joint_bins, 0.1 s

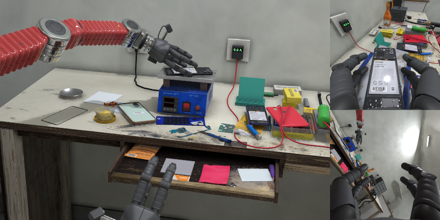R joints 38 -1 -26 84 -64 50 113, 570 133 212, 13 91 40, 23 -42 88, 74, tips 18 -45 146, 18 45 147, -18 45 146, -18 -45 147. L joints -57 101 35 25 0 42 -161, 500 946 205, 83 29 -47, 33 -94 0, 79, tips 18 47 147, 18 -48 146, -18 -50 147, -18 48 147. Torso joints 281. Camera 746 -741 712, -17 91 -37, 98 20 3

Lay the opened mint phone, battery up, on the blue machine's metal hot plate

128 128 128 128 128 128 128 149 128 128 128 128 128 128 128 128 128 128 128 128 142 126 122 132 117 127 133 160 128 128 128 128 128 128 128 129 128 128 128 128 128
